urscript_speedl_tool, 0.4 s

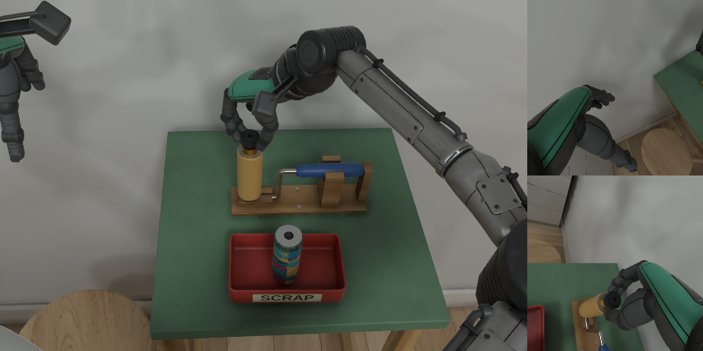R -2 549 552, 1 100 0, -80 1 61, 22, tips 15 28 124, 23 65 125, 7 66 125, -10 41 59, -21 40 53. L -261 413 445, 0 100 0, 13 0 -99, 96, tips 15 12 123, 21 -106 124, 4 -106 125, -13 -107 122, -28 -104 102. Base. Camera 708, 2 75 66, 100 -3 0

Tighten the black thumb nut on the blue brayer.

speedl(in_tool([-0.003, 0.001, 0.000, 0.02, 0.01, 1.79]), a=5) # right
rq_move(236) # right
set_thumb([0.000, 0.000, 0.000]) # right
set_index([-0.001, -0.003, -0.001]) # right
set_middle([-0.002, -0.003, -0.001]) # right
set_ring([0.000, 0.003, -0.006]) # right
set_little([-0.001, 0.002, -0.003]) # right
speedl(in_tool([0.000, 0.000, 0.000, 0.00, 0.00, 0.00]), a=5) # left
rq_move(0) # left
set_thumb([0.000, 0.000, 0.000]) # left
set_index([0.000, 0.000, 0.000]) # left
set_middle([0.000, 0.000, 0.000]) # left
set_ring([0.000, 0.000, 0.000]) # left
set_little([0.000, 0.000, 0.000]) # left
set_base([0.000, 0.000, 0.000])
